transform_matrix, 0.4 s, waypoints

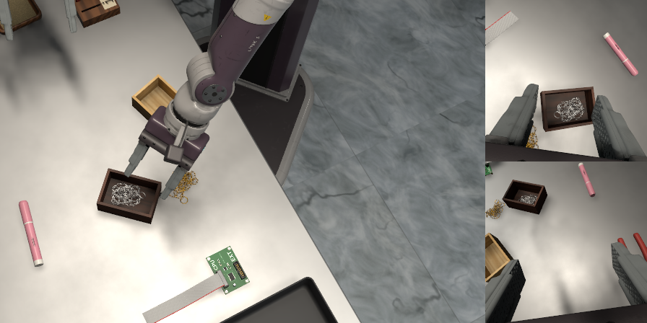R 361 -293 1059, 58 35 -73, 53 -85 2, 94. L 527 -29 1009, 53 -22 -82, -17 -97 16, 59. Camera 957 152 2271, -38 -4 -93, -34 94 10
right matrix: 0.614 0.531 0.584 0.361 0.400 -0.847 0.349 -0.293 0.680 0.020 -0.733 1.059; gripper: 0.094
left matrix: 0.831 -0.165 0.531 0.527 -0.052 -0.974 -0.222 -0.029 0.553 0.157 -0.818 1.009; gripper: 0.059

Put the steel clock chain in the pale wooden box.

right matrix: 0.612 0.531 0.586 0.360 0.401 -0.847 0.349 -0.293 0.681 0.021 -0.732 1.059
left matrix: 0.838 0.009 0.545 0.535 0.008 -1.000 0.004 -0.075 0.545 0.001 -0.838 0.938; gripper: 0.054
